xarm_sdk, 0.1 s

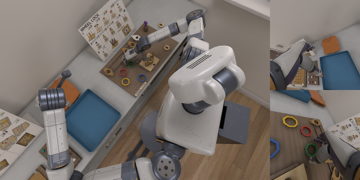R 441 -338 881, 0 0 -100, 87 49 0, 68, tips 15 5 125, 21 88 126, 4 88 126, -13 89 122, -28 90 109. L 586 145 1243, 0 0 -100, -100 0 0, 96, tips 15 12 123, 21 -106 124, 4 -106 125, -13 -107 122, -28 -104 102. Base. Camera 176 182 1880, 15 -30 -94, -94 -35 -3
right.set_servo_cartesian([440.5, -338.4, 881.1, 179.8, 0.0, 119.1])
right.set_gripper_position(604)
right.move_thumb(14.8, 5.0, 124.6)
right.move_index(21.4, 88.1, 125.7)
right.move_middle(4.1, 88.3, 125.5)
right.move_ring(-12.7, 89.3, 121.9)
right.move_little(-27.6, 89.9, 109.0)
left.set_servo_cartesian([586.5, 144.7, 1243.0, 180.0, 0.0, -90.0])
left.set_gripper_position(850)
left.move_thumb(15.1, 12.0, 123.1)
left.move_index(21.1, -105.7, 124.2)
left.move_middle(4.0, -106.2, 125.3)
left.move_ring(-12.5, -106.9, 121.6)
left.move_little(-28.1, -104.4, 102.2)
base.move(0.0, 0.0, 0.0)

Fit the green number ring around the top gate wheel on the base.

right.set_servo_cartesian([440.5, -338.4, 867.1, 179.8, 0.0, 119.1])
right.set_gripper_position(602)
right.move_thumb(14.8, 5.1, 124.6)
right.move_index(21.4, 88.4, 125.6)
right.move_middle(4.1, 88.5, 125.5)
right.move_ring(-12.7, 89.5, 121.9)
right.move_little(-27.5, 90.3, 109.1)
left.set_servo_cartesian([586.5, 144.8, 1242.8, 180.0, 0.0, -89.9])
